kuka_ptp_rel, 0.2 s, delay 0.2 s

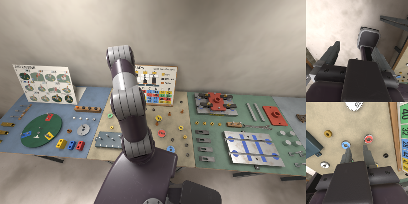R joints 59 27 35 110 -4 7 -51, 215 -446 79, -1 -1 -100, -7 -100 1, 35. L joints 18 15 8 124 0 33 -18, 357 283 237, 0 0 -100, 0 -100 0, 94. Torso joints 821. Base. Head -72 54. Camera -36 -70 827, 18 -55 -81, -95 -30 0

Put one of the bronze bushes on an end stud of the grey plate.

R: PTP_REL {A1 -4.59, A2 4.04, A3 -3.24, A4 -6.69, A5 0.14, A6 5.88, A7 5.34}
